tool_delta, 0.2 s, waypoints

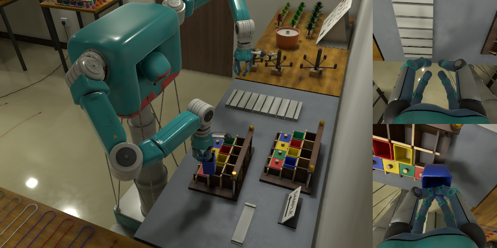R 14 872 894, 2 100 4, -80 4 -60, 1, tips 0 -6 121, 7 0 122, 0 8 122, -7 0 122. L 215 816 1388, -1 100 1, 39 1 -92, 23, tips 0 18 123, 18 0 123, 0 -18 123, -18 0 123. Base. Camera 1045, -3 62 78, 100 5 0

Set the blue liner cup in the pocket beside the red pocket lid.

R486465505502501520499t500526479i465500462m500463461r537500463 L500500500500500500499t500500500i500500500m500500500r500500500 B501500500
